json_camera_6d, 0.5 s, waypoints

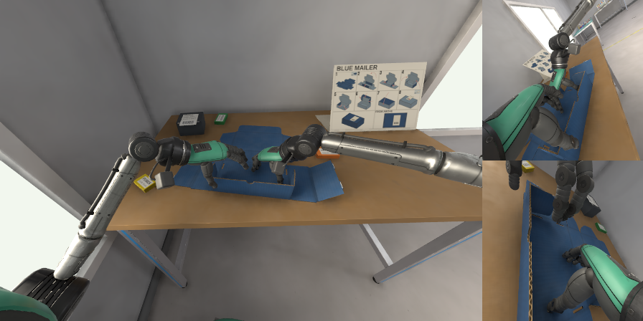R 88 53 558, 6 71 70, -73 -45 52, 93, tips 12 -8 123, 21 102 125, 4 98 125, -13 100 122, -28 98 106. L -33 41 456, 36 61 71, -84 55 -5, 88, tips 15 4 124, 21 -98 125, 4 -99 125, -13 -99 122, -28 -99 105. Base. Camera 419, -3 -76 -65
{"right": {"position": [0.088, 0.053, 0.558], "rotation": [-0.685, 0.536, -0.493, -0.727, -0.450, 0.519], "gripper": 0.093, "thumb": [0.012, -0.008, 0.123], "index": [0.021, 0.102, 0.125], "middle": [0.004, 0.098, 0.125], "ring": [-0.013, 0.100, 0.122], "little": [-0.028, 0.098, 0.106]}, "left": {"position": [-0.033, 0.041, 0.456], "rotation": [0.416, 0.577, -0.703, -0.837, 0.546, -0.047], "gripper": 0.088, "thumb": [0.015, 0.004, 0.124], "index": [0.021, -0.098, 0.125], "middle": [0.004, -0.099, 0.125], "ring": [-0.013, -0.099, 0.122], "little": [-0.028, -0.099, 0.105]}, "base": [0.000, 0.000, 0.000]}

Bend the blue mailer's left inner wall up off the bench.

{"right": {"position": [0.092, 0.065, 0.569], "rotation": [-0.686, 0.532, -0.496, -0.727, -0.470, 0.501], "gripper": 0.078, "thumb": [0.015, -0.004, 0.125], "index": [0.021, 0.101, 0.125], "middle": [0.004, 0.099, 0.125], "ring": [-0.013, 0.100, 0.122], "little": [-0.028, 0.100, 0.105]}, "left": {"position": [-0.064, 0.017, 0.430], "rotation": [0.371, 0.593, -0.714, -0.844, 0.536, 0.007], "gripper": 0.088, "thumb": [0.015, 0.004, 0.124], "index": [0.021, -0.099, 0.125], "middle": [0.004, -0.099, 0.125], "ring": [-0.012, -0.099, 0.122], "little": [-0.028, -0.100, 0.105]}, "base": [0.000, 0.000, 0.000]}
